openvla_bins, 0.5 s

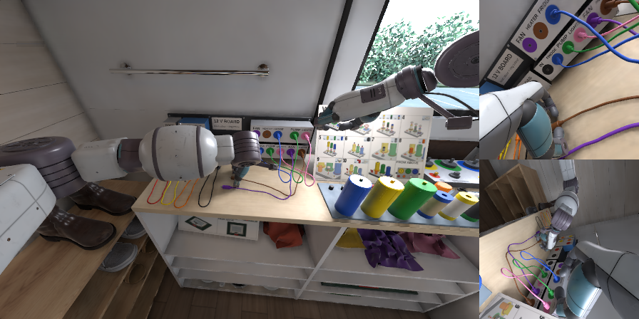R 279 -95 479, 6 25 97, -100 -4 7, 14, tips 24 34 133, 26 82 135, 8 55 93. L -15 81 667, -25 78 58, -4 59 -81, 13, tips 24 -34 133, 26 -81 134, 9 -54 93. Base. Head 0 35. Camera 454, 0 -81 -58

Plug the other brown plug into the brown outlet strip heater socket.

128 128 128 128 128 128 30 128 128 128 128 128 128 128 128 128 126 131 130 128 135 118 28 128 127 129 128 128 128 128 128 128 128 128 128 128 128
